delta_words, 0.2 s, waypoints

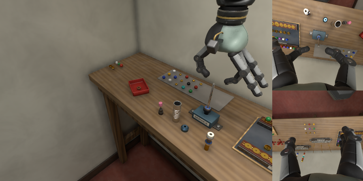R 422 186 -83, 0 100 0, -67 0 74, 126, tips 0 -75 145, 23 74 147, 0 74 147, -23 74 147. L 201 273 387, -1 100 -5, -70 3 71, 41, tips 0 29 135, 23 -103 129, 0 -29 137, -23 -103 129. Base. Camera 442, -5 61 79, 100 7 0

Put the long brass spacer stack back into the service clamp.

R right 0 L near 1 open 78t500542511i500501500m500456510r500499500 B500500500
